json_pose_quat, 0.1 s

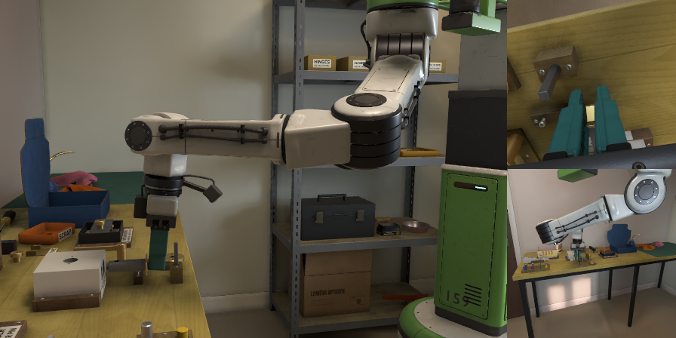R 829 -130 48, 9 -5 -99, 44 90 0, 13. Base. Camera 1176 593 318, -61 -78 -13, -79 61 1
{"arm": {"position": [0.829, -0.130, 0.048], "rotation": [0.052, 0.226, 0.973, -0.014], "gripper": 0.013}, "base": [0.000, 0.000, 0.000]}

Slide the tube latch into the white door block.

{"arm": {"position": [0.838, -0.134, 0.044], "rotation": [0.054, 0.221, 0.974, -0.014], "gripper": 0.000}}
